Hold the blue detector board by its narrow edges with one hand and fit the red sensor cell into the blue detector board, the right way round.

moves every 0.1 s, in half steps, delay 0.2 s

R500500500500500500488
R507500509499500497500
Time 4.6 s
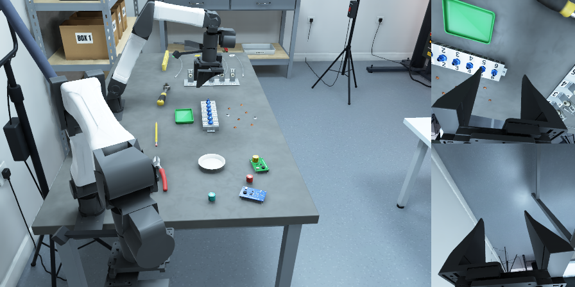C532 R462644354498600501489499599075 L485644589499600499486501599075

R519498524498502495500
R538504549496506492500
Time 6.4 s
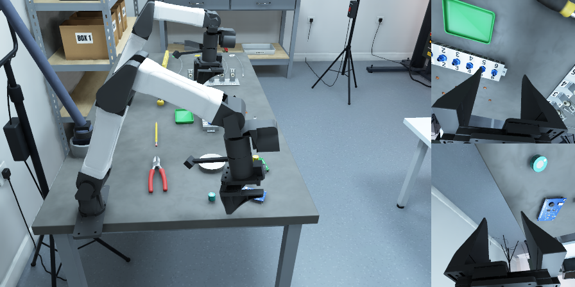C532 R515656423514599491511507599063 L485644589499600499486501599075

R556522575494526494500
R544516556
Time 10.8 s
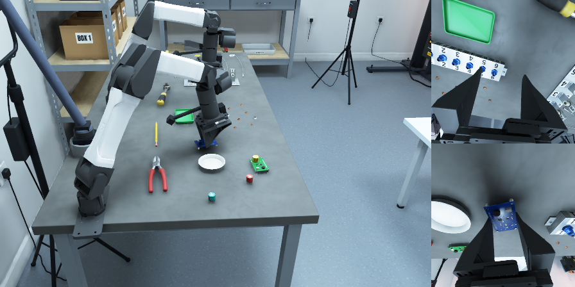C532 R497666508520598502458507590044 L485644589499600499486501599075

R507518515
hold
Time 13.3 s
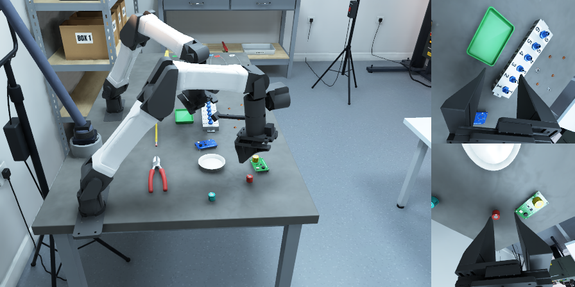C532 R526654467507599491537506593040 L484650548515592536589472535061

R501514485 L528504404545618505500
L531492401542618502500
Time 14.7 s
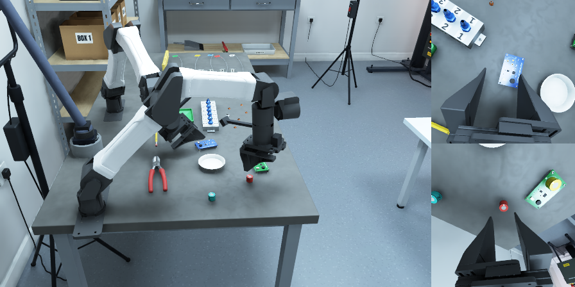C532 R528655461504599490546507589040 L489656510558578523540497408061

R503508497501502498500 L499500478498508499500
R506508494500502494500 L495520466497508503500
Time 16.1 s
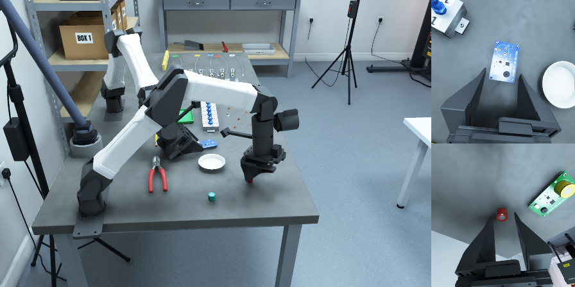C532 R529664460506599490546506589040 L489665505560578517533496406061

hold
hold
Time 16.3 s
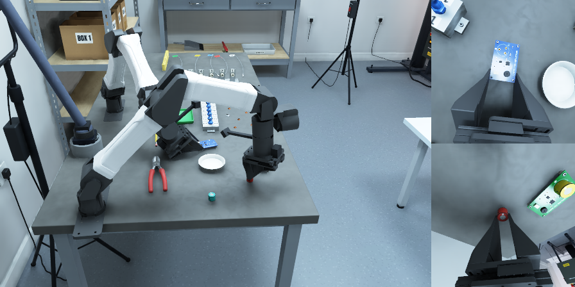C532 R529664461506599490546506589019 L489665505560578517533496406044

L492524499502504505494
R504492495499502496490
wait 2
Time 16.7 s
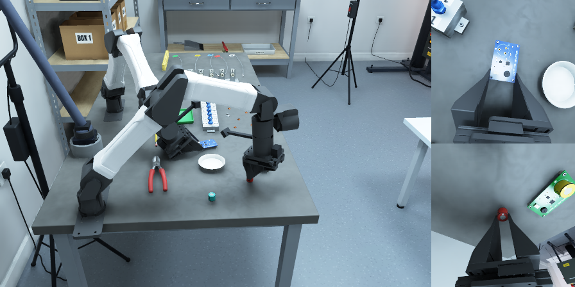C532 R529664461506599490546506589018 L489665505560578517533496406044

hold
R504492495499502496512
R505492498
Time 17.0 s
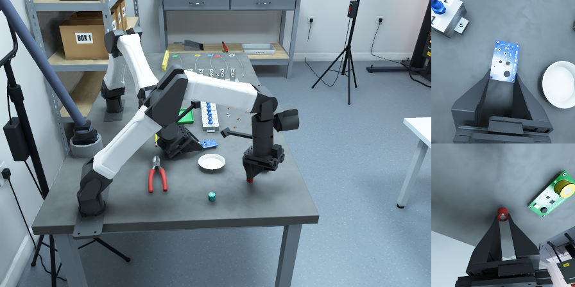C532 R529664460506599490546506589018 L489665505560578517533496406044

R503496499499500497500
R502498501499496497500
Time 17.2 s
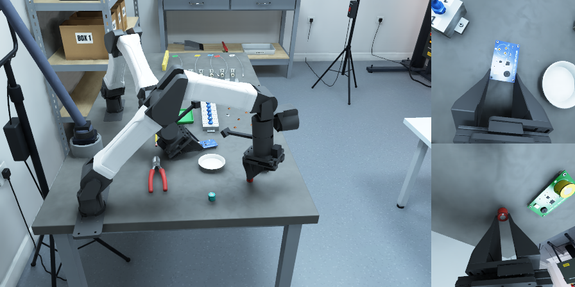C532 R529665461506599490546506589029 L489665505560578517533496406044

R499500502
R499502502499496497483
hold
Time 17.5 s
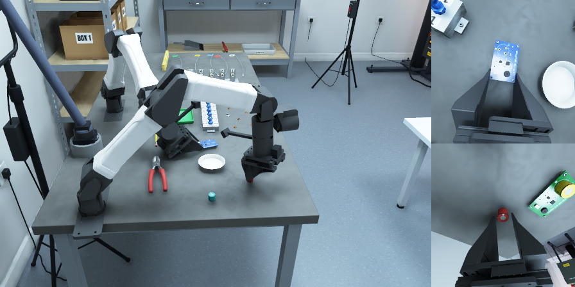C532 R529665461506599490546506589030 L489665505560578517533496406044

hold
hold
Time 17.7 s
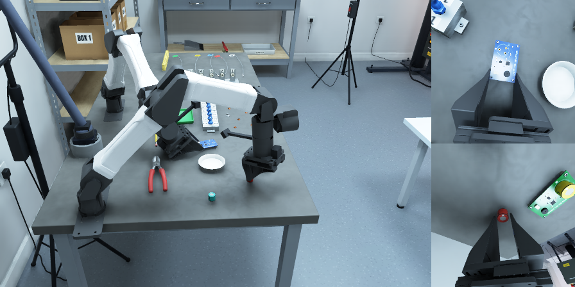C532 R529665461506599490545506589019 L489665505560578517533496406044

hold
hold
R500498500499498497490
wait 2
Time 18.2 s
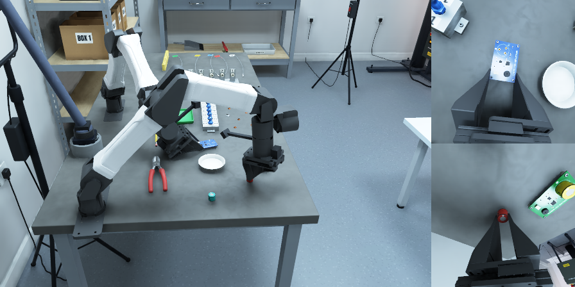C532 R529665461506599490545506589018 L489665505560578517533496406044

hold
hold
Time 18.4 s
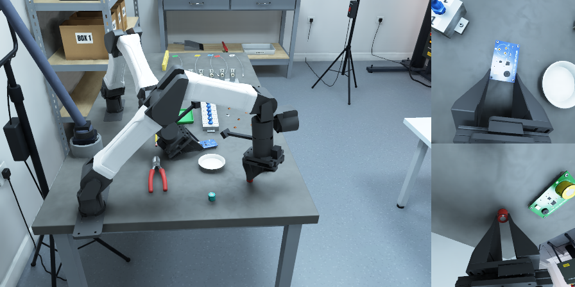C532 R529665461506599490545506589018 L489665505560578517533496406044

hold
R501474503499500496500 L487530502503502510500
R499450510500504494500 L483534505504502514500
R489430530501512492500 L483534507
R478414556499520491500
R464410596500532487500
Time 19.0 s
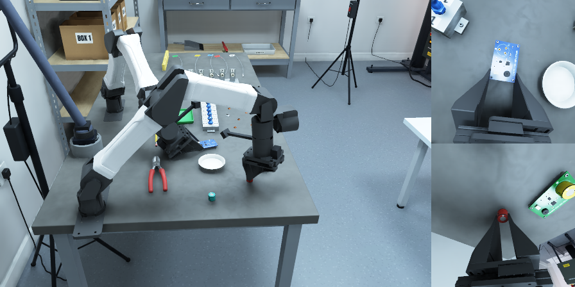C532 R529665461506599490546507589018 L489665505560578517533496406044

R449422626498542487500 L483534507504502514500
R434462646496548492500
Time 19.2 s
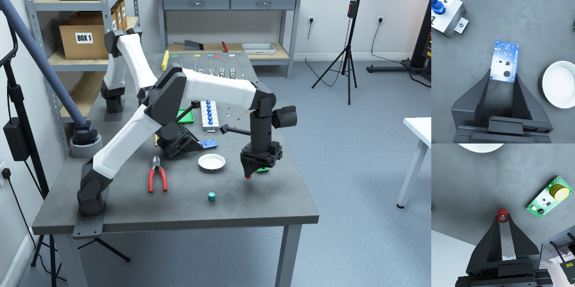C532 R528661464506599489549507587018 L489665505560578517533496406044

R425500652494552498500
R425522646494550500500
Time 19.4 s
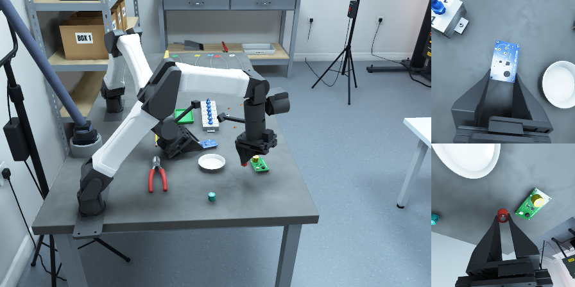C532 R524657474508599488554505584018 L489665505560578517533496406044

R431528630494548500500
R436532609494542500500
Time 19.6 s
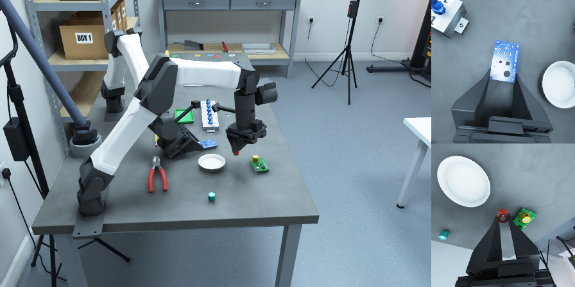C532 R519656486508599488561505579018 L489665505560578517533496406044

R444534588494534500500
R454526571494528498500
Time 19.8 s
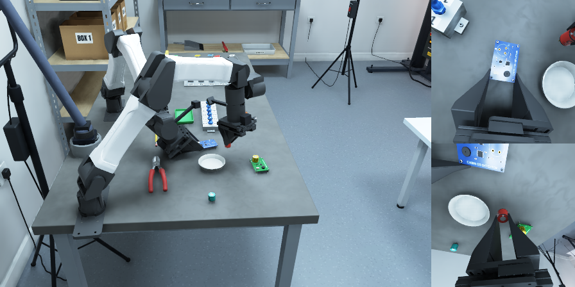C532 R513657496507599487567505574018 L489665505560578517533496406044

R464518553
R474516538
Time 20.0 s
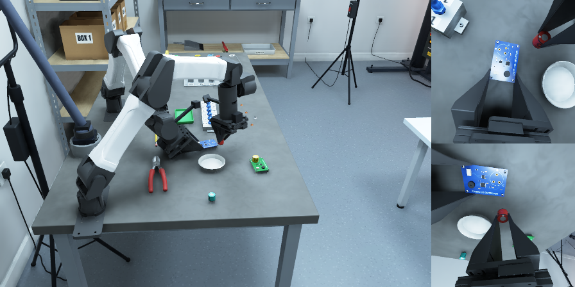C532 R507659505506599486572506569018 L489665505560578517533496406044

R482516526
R491516514
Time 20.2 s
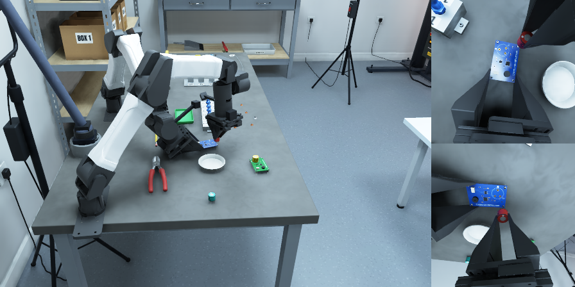C532 R505659509506599486575505567018 L489665505560578517533496406044

hold
hold
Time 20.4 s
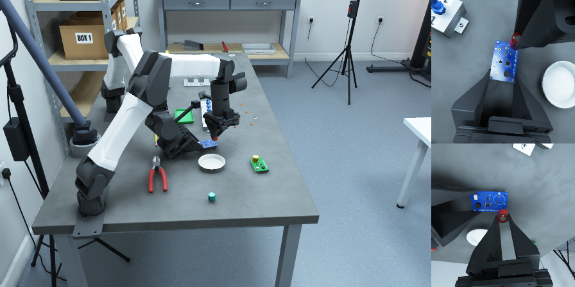C532 R503659510506599485576505565018 L489665505560578517533496406044

hold
R496502505499502497500
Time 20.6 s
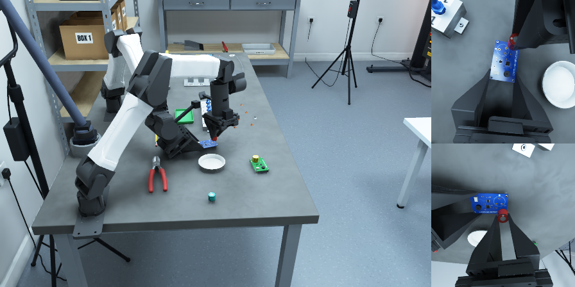C532 R503660510506599485576506564018 L489665505560578517533496406044

R492494510501502496500
R489496513502500494500
R485498518
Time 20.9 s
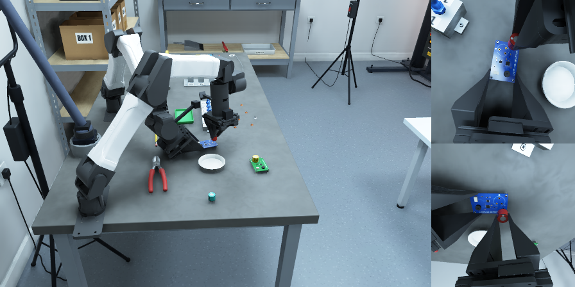C532 R503659510506599485577505564018 L489665505560578517533496406044

R486500516504500495500
R490496516
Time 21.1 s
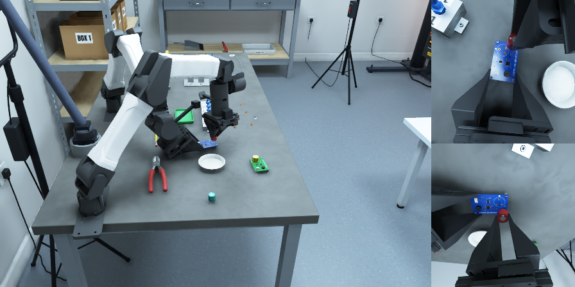C532 R503660511506599485577505564018 L489665505560578517533496406044

R495492513
R500486513
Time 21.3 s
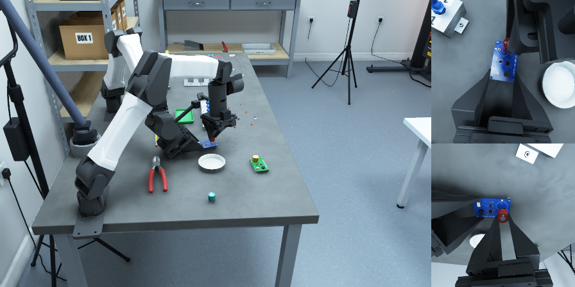C532 R501661512506599484576506565018 L489665505560578517533496406044

R500484511505502493500
hold
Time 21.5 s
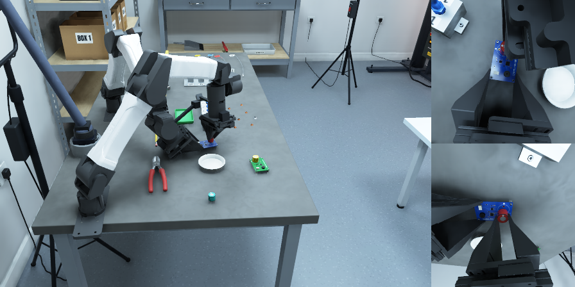C532 R500662512506599484576506565018 L489665505560578517533496406044

hold
hold
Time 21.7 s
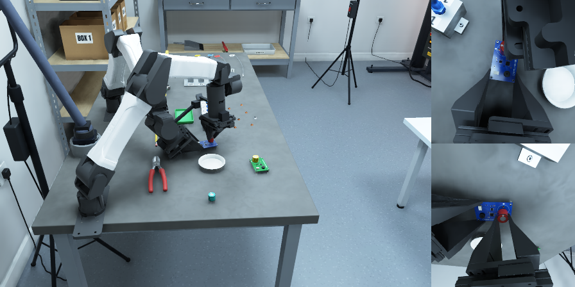C532 R500662512506599485576505564018 L489665505560578517533496406044

R499500504501500496500
R496510505501500498500
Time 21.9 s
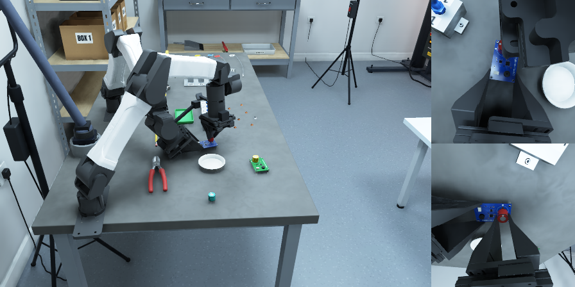C532 R500662513507599486576504564018 L489665505560578517533496406044

R495510507
R496508511503500497500
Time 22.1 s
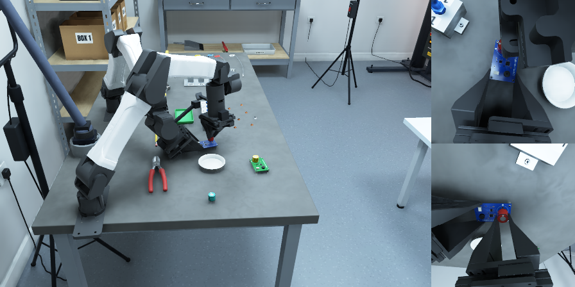C532 R500662513507599486576504564018 L489665505560578517533496406044

R495506515
R496506518505500498500
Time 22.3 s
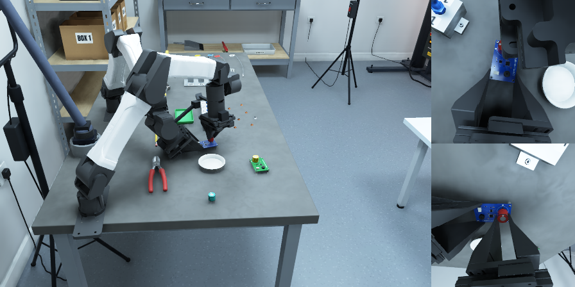C532 R500662513507599485576504564018 L489665505560578517533496406044

hold
hold
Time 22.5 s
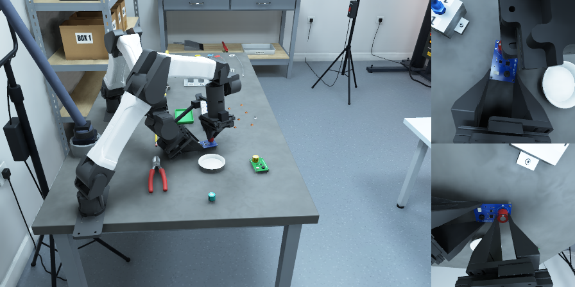C532 R500662513507599486576504564018 L489665505560578517533496406044

R491542495494500504500
R487576476485500512500
R483602469479500516500
R480618461474500519500
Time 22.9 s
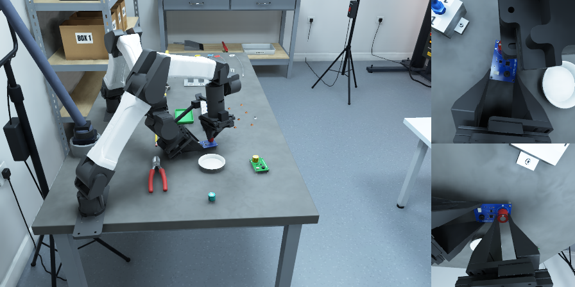C532 R500663513507599486576504564018 L489665505560578517533496406044

R477620462
R477612464
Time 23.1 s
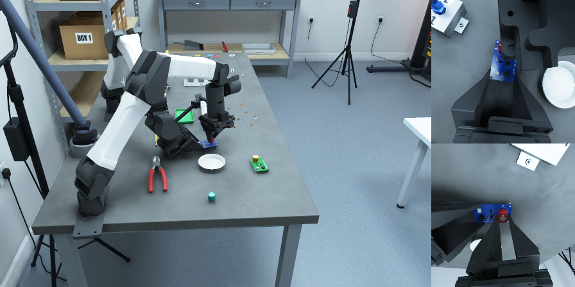C532 R500663513507599485576504564018 L489665505560578517533496406044

R482588473482500515500
R488564481488500511500
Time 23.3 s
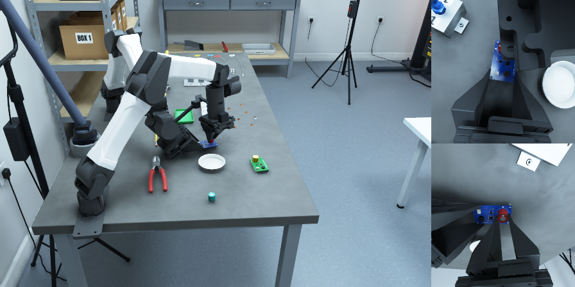C532 R500664513507599485577505564018 L489665505560578517533496406044

R491540488494500506500
R495516496499500504500
R497494501502500501500
R498478506507500498500
R498474506
R498474506
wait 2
R499484502503500499500 L493516502502500507500
R499494497501500498516 L500502500499500502517
L501498498500500500500
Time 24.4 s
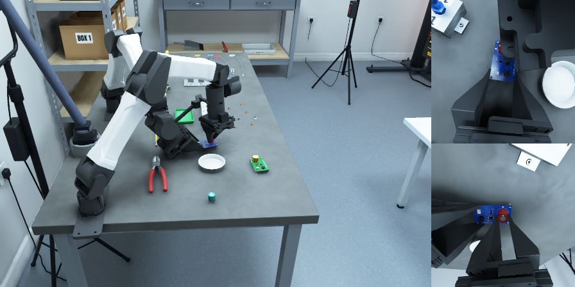C532 R501664513507599486577504564018 L489665505560578517533496406044

R499496497
hold
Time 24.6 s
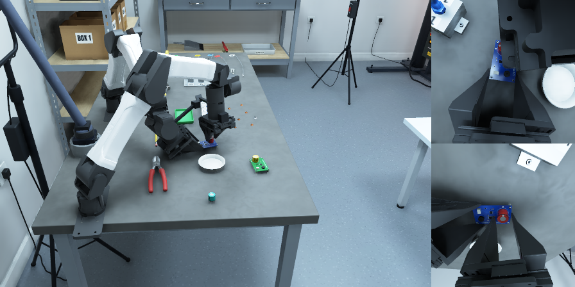C532 R500664513507599486577504564034 L489665505560578517533496406059

R503488499 L501496496
R507466498504500495500 L500478494496500501500
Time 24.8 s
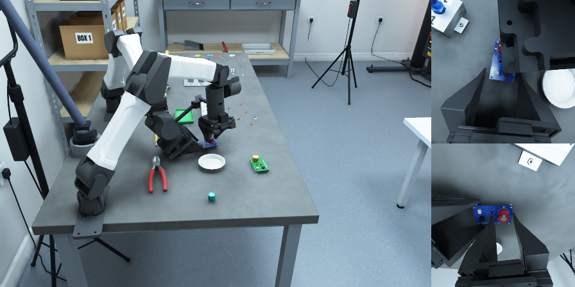C532 R500664513507599485577505564034 L489665505560578517533496406061

R509444493505498493500 L496456492494500500500
R502428471503498497500 L489428496494500498500
R496416446501498498500 L478402503494498494500
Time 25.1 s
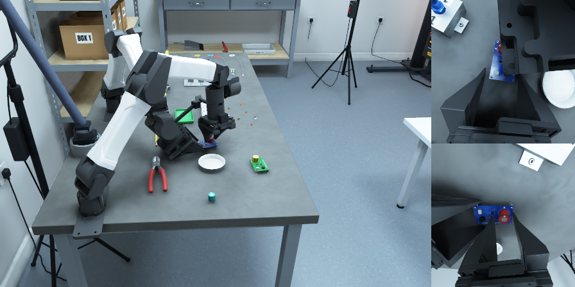C532 R500664512506599485577505564034 L489665505560578517533496406061

R498402416 L455386514496498494500
R499404396500500500500 L436388524497498497500
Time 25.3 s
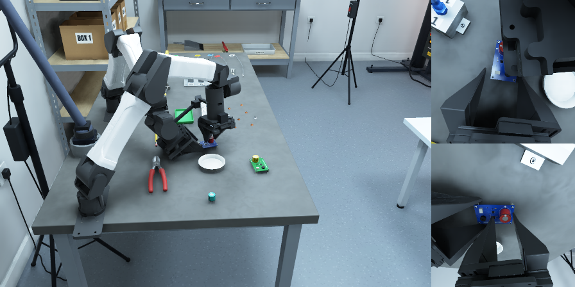C532 R500662511506599485576505564034 L488663505559579518533497406061

R494424396 L432410529
R494448415 L441442536504498499500
